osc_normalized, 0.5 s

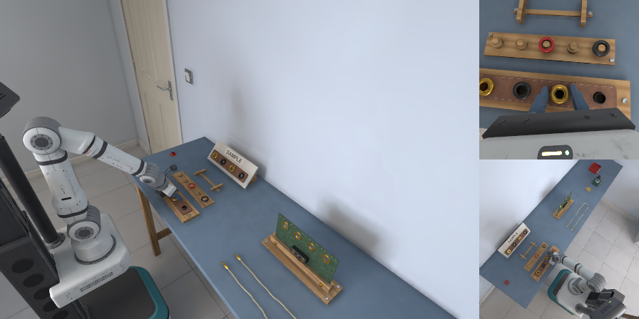R 440 -43 34, 48 8 -87, 18 -98 0, 43. Base. Camera 80 -942 883, 53 64 -56, 78 -63 2

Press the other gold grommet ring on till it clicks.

[0.006, -0.001, 0.067, 0.000, 0.000, 0.000, 0.22, 0.000, 0.000, 0.000]
